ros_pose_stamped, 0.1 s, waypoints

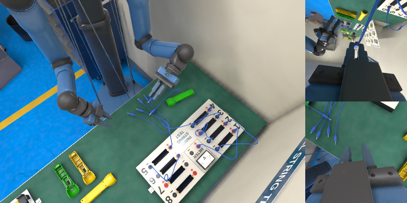R 451 -71 166, 24 49 -84, 90 -44 0, 30. L 449 156 281, 43 -76 -49, 87 49 -1, 12. Base. Camera 809 32 1011, -41 14 -90, 32 95 -1
right_pose: {position: {x: 0.4508, y: -0.0706, z: 0.1662}, orientation: {x: -0.814, y: -0.508, z: -0.240, w: 0.149}}
right_gripper: {position: 0.0298}
left_pose: {position: {x: 0.4488, y: 0.1559, z: 0.2809}, orientation: {x: 0.431, y: 0.746, z: -0.259, w: 0.435}}
left_gripper: {position: 0.0124}
base: {forward: 0.0000, left: 0.0000, turn_left: 0.000}

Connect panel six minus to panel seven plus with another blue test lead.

right_pose: {position: {x: 0.4511, y: -0.0704, z: 0.1660}, orientation: {x: -0.815, y: -0.506, z: -0.240, w: 0.148}}
left_pose: {position: {x: 0.4688, y: 0.1294, z: 0.3524}, orientation: {x: 0.443, y: 0.721, z: -0.281, w: 0.452}}
left_gripper: {position: 0.0000}
base: {forward: 0.0001, left: 0.0003, turn_left: 0.000}
